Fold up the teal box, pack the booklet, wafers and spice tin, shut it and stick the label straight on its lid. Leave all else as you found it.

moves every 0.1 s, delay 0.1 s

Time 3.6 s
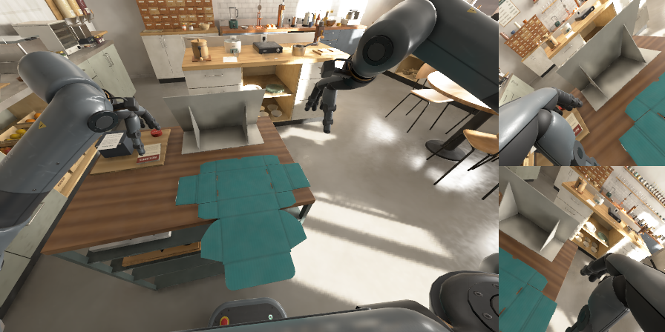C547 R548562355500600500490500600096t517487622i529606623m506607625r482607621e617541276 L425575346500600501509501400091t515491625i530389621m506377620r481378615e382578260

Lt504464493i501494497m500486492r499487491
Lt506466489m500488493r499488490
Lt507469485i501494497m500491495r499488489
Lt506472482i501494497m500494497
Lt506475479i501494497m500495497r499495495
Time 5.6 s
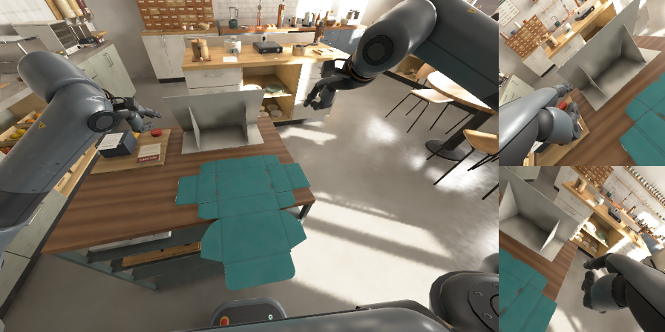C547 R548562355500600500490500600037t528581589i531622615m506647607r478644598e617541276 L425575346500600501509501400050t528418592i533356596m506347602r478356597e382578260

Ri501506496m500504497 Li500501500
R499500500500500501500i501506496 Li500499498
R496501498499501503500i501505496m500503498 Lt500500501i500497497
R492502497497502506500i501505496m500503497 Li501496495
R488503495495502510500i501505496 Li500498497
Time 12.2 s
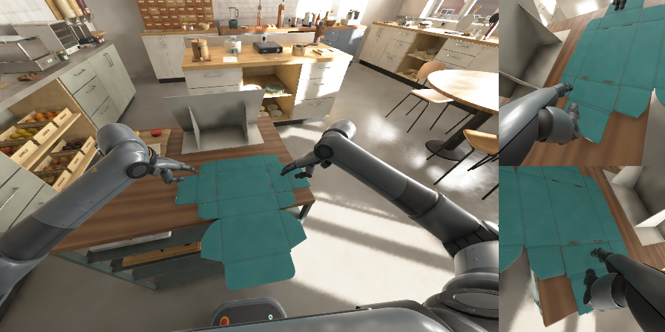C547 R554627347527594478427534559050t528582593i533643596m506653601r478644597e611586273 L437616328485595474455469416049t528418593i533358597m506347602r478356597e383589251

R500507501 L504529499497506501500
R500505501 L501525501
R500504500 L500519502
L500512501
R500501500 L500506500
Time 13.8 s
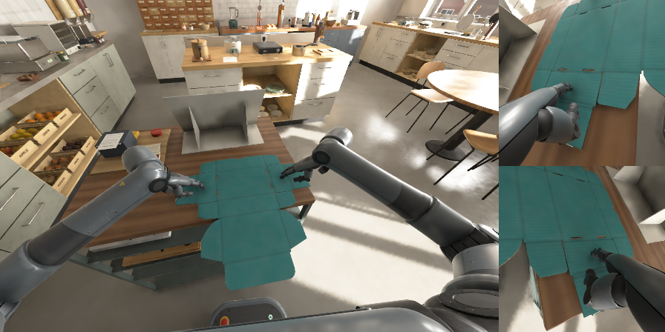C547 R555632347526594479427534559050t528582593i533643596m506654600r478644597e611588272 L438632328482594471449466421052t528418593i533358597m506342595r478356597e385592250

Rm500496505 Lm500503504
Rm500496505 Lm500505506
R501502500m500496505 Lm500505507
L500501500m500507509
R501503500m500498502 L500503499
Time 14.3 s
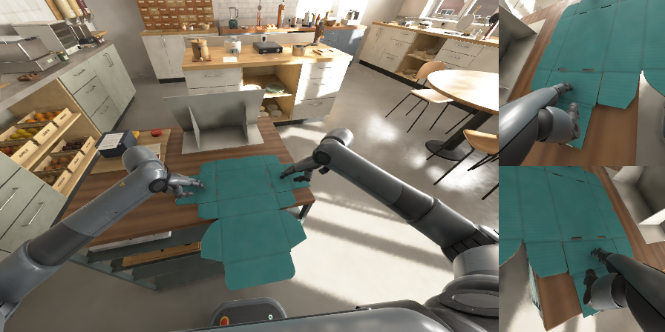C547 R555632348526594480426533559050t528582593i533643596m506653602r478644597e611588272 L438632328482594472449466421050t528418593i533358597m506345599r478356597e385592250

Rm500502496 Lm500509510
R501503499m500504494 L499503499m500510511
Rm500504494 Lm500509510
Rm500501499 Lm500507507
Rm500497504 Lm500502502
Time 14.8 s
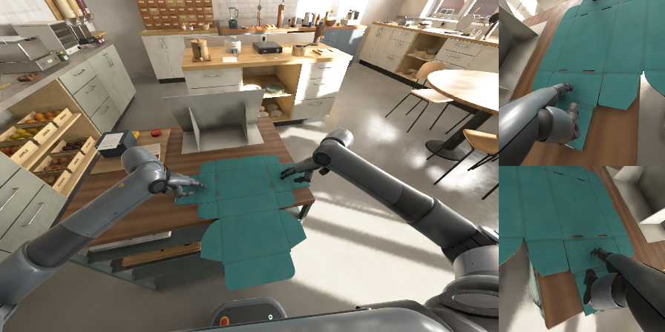C547 R555632347526594479426534559052t528582593i533643596m506657596r478644597e611588271 L438631329482595473449468420049t528418593i533358597m506348603r478356597e384592249

Rm500493509 Lm500499498
Rm500493509 Lm500498497
R500502500m500493509 Lm500499497
R501504500m500491510 L500503499m500501501
Rm500490510 L500503500m500503504
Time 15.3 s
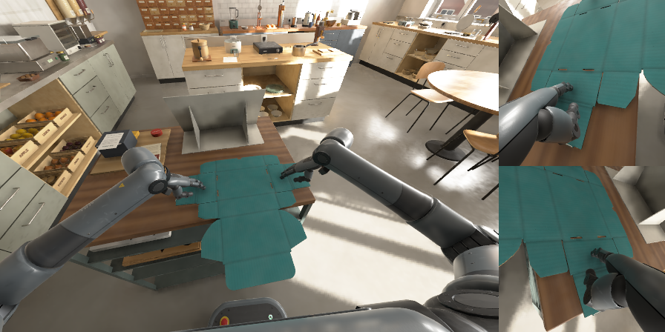C547 R555632348526595480426533559050t528582593i533643596m506654601r478644597e611588272 L438632328482594472449467420050t528418593i533358597m506345598r478356597e385592249

Rm500494507 L500503500m500505507
Rm500495505
Rm500497503 Lm500505507
Rm500501499 Lm500506508
Rm500500499 Lm500508509
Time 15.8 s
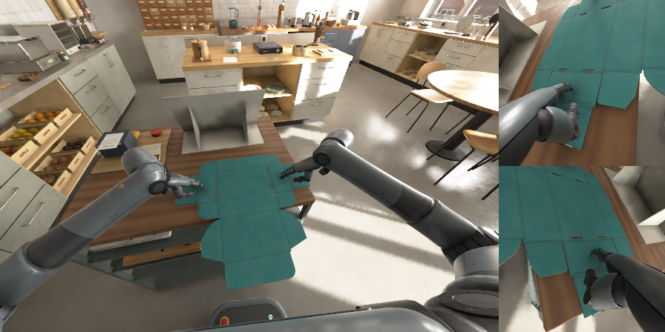C547 R555632348525595480426532559051t528582593i533643596m506654600r478644597e611588271 L438632328482595473449468420050t528418593i533358597m506346601r478356597e385592249

R501503499m500500499 L499504499m500504504
R501503499m500504494 L500505498m500499499
R502504499 L501506497m500498497
R505505496 L505506493m500498497
R508504494498499499500m500504493 L509505489497500501500m500496494
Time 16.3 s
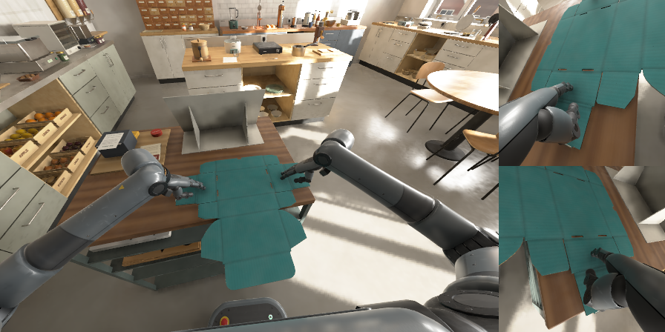C547 R556633347526595480426533559052t528582593i533643596m506658595r478644597e612588271 L439633327482595473450468420051t528418593i533358597m506344598r478356597e385593248

R511503492m500504493 L512504486497500501500m500496494
R512502490499498499500 L513503485497499501500m500496494
R513502488r500502496 L513502485m500497495
R512501489499499499500m500501498r500504494 L512502486498500500500m500499499r500500501
R510500492499499499500m500500501 L510501488m500503505r500501502
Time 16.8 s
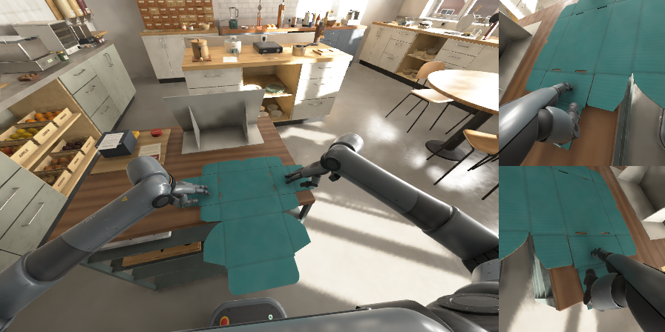C547 R562633342527594480425533557054t528582593i533643596m506660591r478646594e616585264 L445633320483594472452467419054t528418593i533357596m506338589r478355596e385594245

R506500495m500498502r500499501 L508500491m500507511r500502503
R503499498m500496506r500497504 L504499495m500510514r500500499
R500499500m500490513r500497505 Lm500510513r500496494
Rm500490513r500498503 L499501499498500501500m500510513r500496494
R500501500m500489513
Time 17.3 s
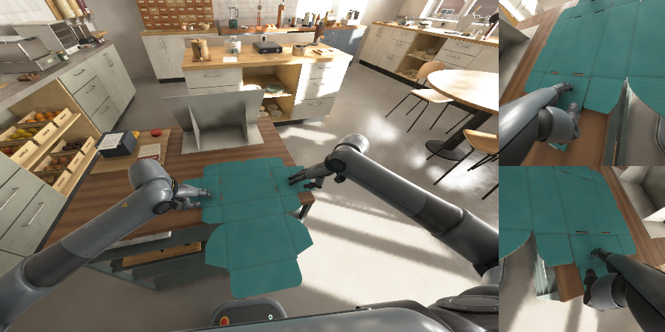C547 R563633341527594481425533557052t528582593i533643596m506657597r478645596e617584263 L447632318483595472451468419051t528418593i533357596m506344598r478355596e385594245

Rm500489512 Lr500497496
Rm500489512 Lm500505506
Rm500488512 L499502499m500502503r500498497
L499498499m500500499r500499499
L499493500m500500499
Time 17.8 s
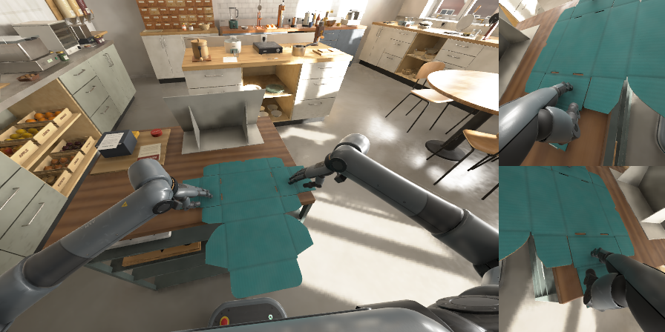C547 R563632341526595481424532557050t528582593i533643596m506652602r478644597e617584263 L447632318483594472451467419051t528418594i533357596m506344598r478354595e385594245

L500487506499503501500
Rm500492508 L501485513499506500500m500503503r500501500
Rm500494507 L502489523499510500500m500503504r500501501
Rm500495505 L503494531499514501500r500502502
Rm500496504 L504498536499517501500
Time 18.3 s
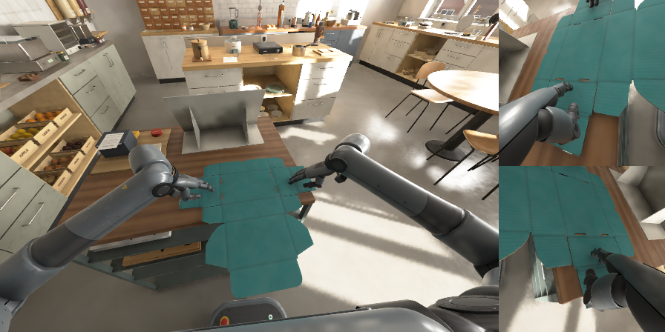C547 R563632341526595482424532557049t528582593i533643596m506652603r478644597e617584263 L448626326478594473441465427049t528418594i533357596m506347601r478354595e387592255

Rm500497503 L504500538500518500500
Rm500498502 L504500538500518500500r500501501
L505499538500517500500
L506499539500517500500
Rm500497504 L506500540500517500500
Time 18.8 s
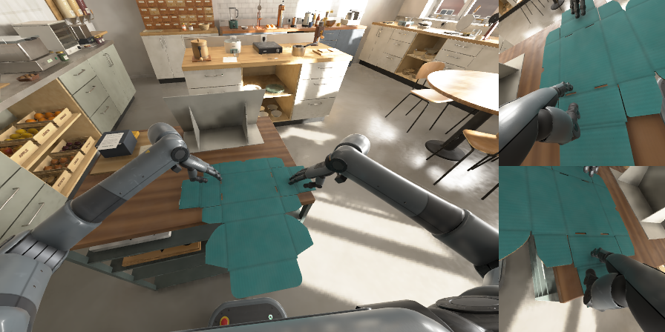C547 R563632341526595481424532557050t528582593i533643596m506654600r478644597e617584263 L450626347469593480421464451049t528418594i533357596m506347601r478356597e396589273

Rm500496505 L507500541500517501500
Rm500495506 L508501539500516501500
R501503500m500494506 L507504532500514500500
Rm500494506 L504508524501510500500
L502513514501506500500
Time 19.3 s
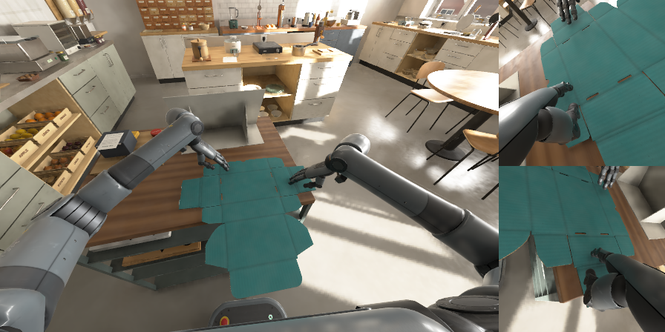C547 R563632341526595481424532557050t528582593i533643596m506653601r478644597e617584263 L453628365464593488411463474049t528418594i533357596m506347601r478356597e409583288

L501515505
L501513501
L500510500
Rm500496505
L500508500m500501502
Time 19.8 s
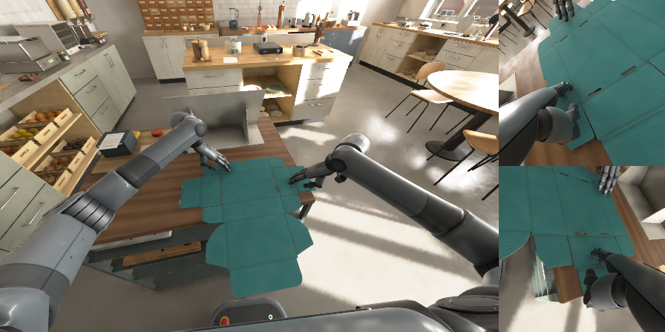C547 R563632341526595481425532557050t528582593i533643596m506653602r478644597e617584263 L454632367467594491409465476050t528418594i533357596m506346600r478356597e411585289

Lm500502503
Rm500497504 L501507500m500503504
Rm500497503 Lm500504505
Rm500499500 L500508500m500505505
Rm500504494 L499510500m500502502
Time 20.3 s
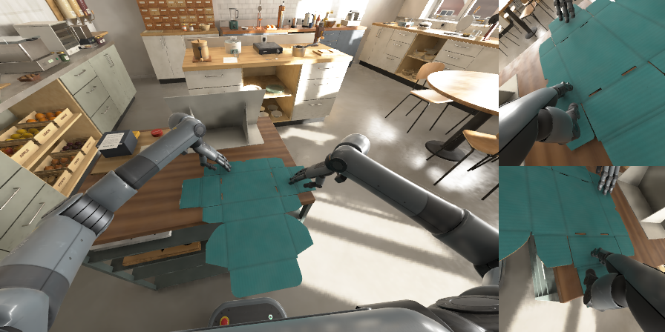C547 R563632341526595481425532557050t528582593i533643596m506652603r478644597e617584263 L454632367468594492409467476049t528418594i533357596m506347602r478356597e410585289

Rm500505494 L498511500m500499498
Rm500505494 Lm500500499
Rm500504494 L500510500m500501501
Rm500504494 Lm500503504
Rm500502496 Lm500505507
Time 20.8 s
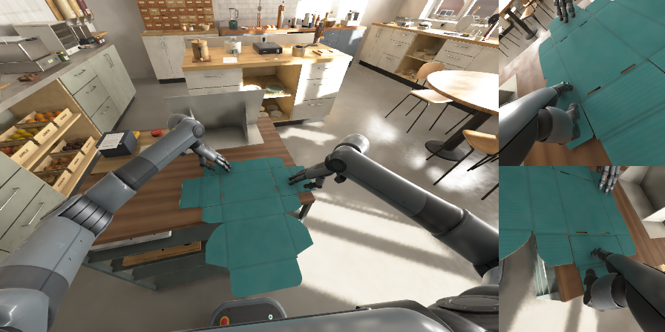C547 R563633341527594480425533557053t528582593i533643596m506658594r478644597e617584264 L453633367468594492409467476051t528418594i533357596m506344598r478356597e410585288

Rm500498502
R500500502m500495507 Lm500507509
R500496502m500492510 L499510499m500510511
R501492501499499500500m500492510 L499511499m500509509
R503490497500498502500m500491510 L499512499m500504505
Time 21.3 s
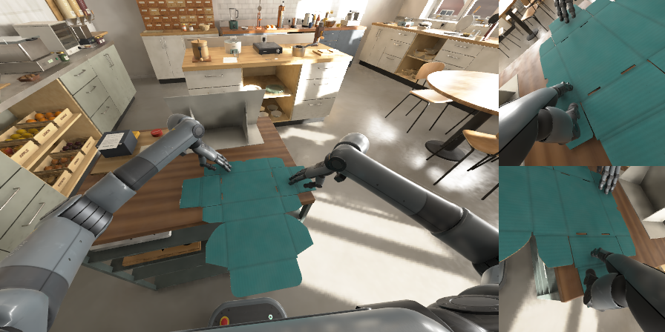C547 R563631341527594480425534556049t528582593i533643596m506652602r478644597e617584264 L453632368469595493408468476050t528418594i533357596m506346600r478356597e409586288

R505490493502496504500m500498502 L498512499m500504504
R509497486503494508500m500502498 Lm500505505
R513505480504492511500m500504495 L500511499m500500499
R515510477505490512500m500503497 L499512499m500495494
R514511477505490513500
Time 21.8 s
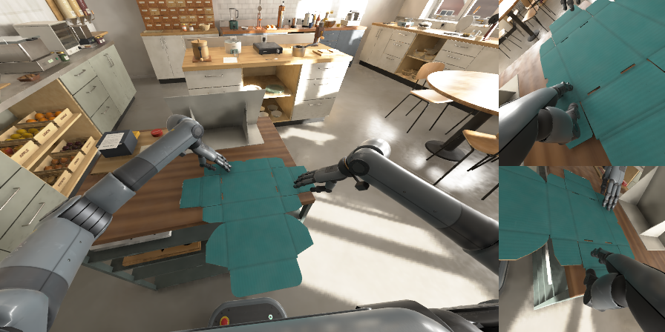C547 R568630331513599491413515546050t528582593i533643596m506652602r478644597e622581249 L452634367469595493408468475052t528418594i533357596m506341593r478356597e409586287

R512512478505490513500 Lm500496494
R512513478505490512500 L499510499m500498497
R512513478505490512500 Lm500501501r500501502
R511513479505490513500 L499510498i500501502m500505507r500503504
R509514481504489513500 L499511498i500502504m500510514r501504505
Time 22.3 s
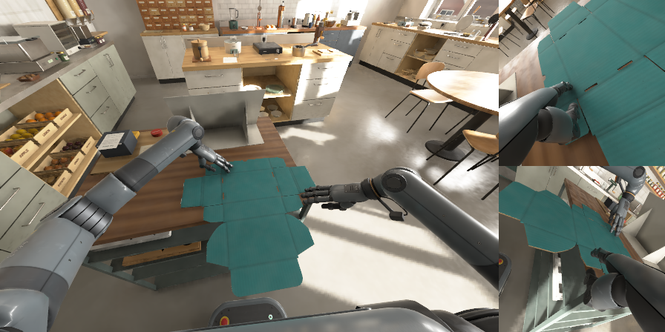C547 R574637318489599502405489529050t528582593i533643596m506653602r478644597e620586229 L452634367469595493409468475054t528418593i533356596m506339590r478355596e409586287

R507515483504489512500 L499512498i500503504r501506506
R505518488503488511500 L498513499i500502502m500510513
R503521494502488511500 L497513498i501496494m500510513
R500526499501488511500 Li501496494m500510513r500503503
R498531502501488510500 Lm500511513r500502502
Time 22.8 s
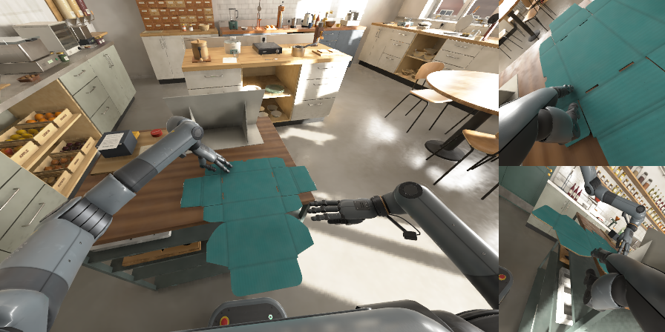C547 R575646313470595503405470509050t528582593i533643596m506653602r478644597e615594227 L453634368470595493408469475053t528418594i533357597m506341593r478357598e409586287

R496536504500489510500 Li501496494m500510513r500501501
R493539505500491509500 Lr500500501
R483532504500493507500 Lr500500501
R473521501499496504500 Li501496494r500500501
R465510498 L497513498m500510513
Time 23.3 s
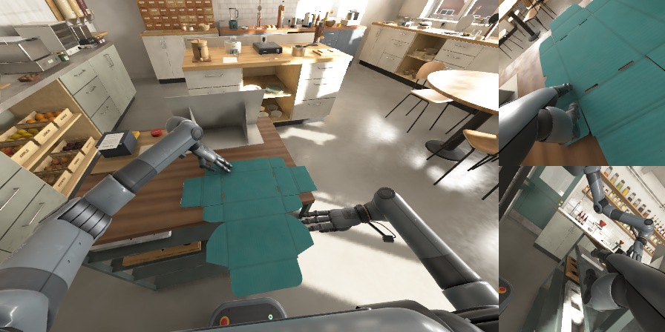C547 R565663314455589497411455495050t528582593i533643596m506653602r478644597e609604237 L452634367470595494408469475054t528418594i534355594m506340592r478355597e409587287

R460504496500500500500 Lr500496494
R459501495
R462500496500500500500 Li500499499
R470500498e497503498 Li500499500r500496494
R481501499 L497512498i500501501m500510514
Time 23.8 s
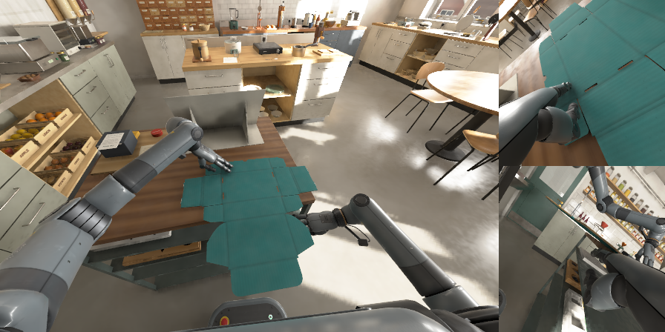C547 R548663311456590497411456495050t528582593i533643596m506653602r478644597e606607235 L452635367470595494408470475055t528418593i534354592m506339590r478353594e409587287

R491501501 Li500503503r500496494
L497512498i499505506m500510514r500496494
Lt500500499i499507508
Li499508509r500499498
L497513498t500500499i499508509r500502502
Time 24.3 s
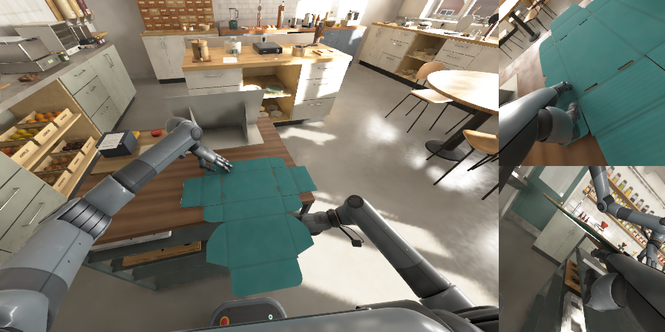C547 R545663311455589497411455495050t528582593i533643596m506653602r478644597e605607235 L452635367471595494408470475053t528418593i533357596m506340592r478350590e409587287

Lt500500499m500510513r500502503
Lm500510513
R500502503 Li499505505
Lt500500501i500503504m500508511r500501500
R499501503 Li500501501m500507509
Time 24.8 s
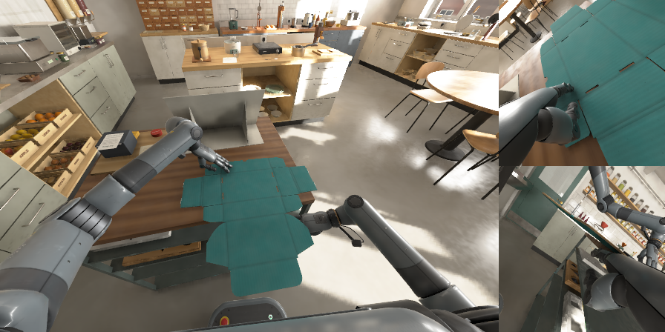C547 R545663311455589497411455495050t528582593i533643596m506653602r478644597e605608235 L453634368471596494408471475051t528418592i533359598m506342594r478353594e408587287

L495514498i500500499m500506508
Li501496495m500506508r500496494
R501496501 Lm500505507
R502487501 Li501496495
R502476502500501499500 Li501496494r500496494
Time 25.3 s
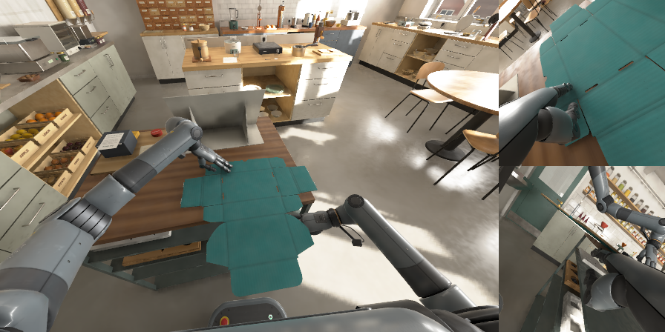C547 R546660311455589497411455495050t528582593i533643596m506653602r478644597e606607235 L452635368471595494408470475054t528418593i534355594m506340591r478353594e409587287

R502466503 Li500496494r500496494
R501460505499501499500m500500499 Lm500508512
R500458507499500498500m500501499 Li500501500m500509513r500496494
R500458510500500498500 L497513498i500502503r500498497
R499459514500500498500r500501498 Li500502503r500501502
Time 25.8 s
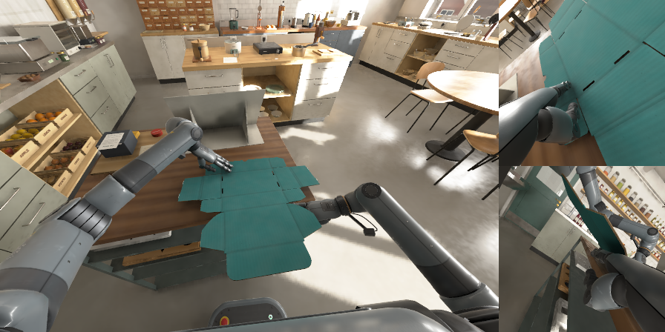C547 R546640313459591498409459496050t528582593i533643596m506654601r478644598e611601235 L452635367471595494408470475055t528418593i534354592m506339590r477350589e409587287

R498460517500500498500m500499501r500502497 Lt500500499i500499499r500503505
R498461520500500498500r500503496 Li500499498
R498462524500500497500 Lt500500498i500498497r500502503
R498464526500500496500 Li500497496r500499499
R498466529500500496500r500501499e505486533 Li501496494r500497496
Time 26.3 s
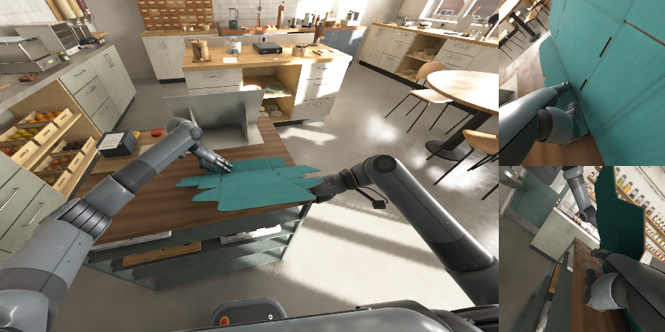C547 R546619323464593498407464496050t528582593i533643596m506653602r478645595e614596247 L452635368471595494408470475056t528418591i534352590m506339590r478352593e409587287

R498468531500500496500r500500501 Lt500500501i500500499r500496494
R497471534500500497500r500498503 Li499504505
R496475536500500498500r500496505 Lt500500502i499506508r500502502
R496480534500500498500r500496504 Li499505506r500504506
R497485529r500499500 Li499505506r501505507
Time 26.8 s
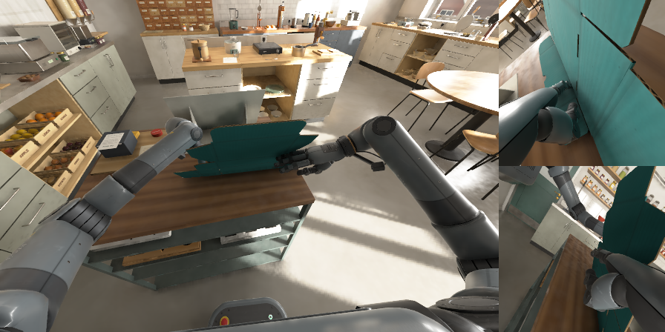C547 R544604340470595498405470495050t528582593i533643596m506653602r478642600e613590267 L452635368471595494408470475055t528418593i534355593m506339590r478351591e409587287

R498495513r500503495 Lt500500499i499505507r501504505
R501508490r499505493 Li499504505
R504519474500501501500r499507491 Li499504506r500504505
R504524469500501502500r499505494 Li499506507m500510513r501506507
R503528470500500504500r500500501 Li499507508m500510513r501507508
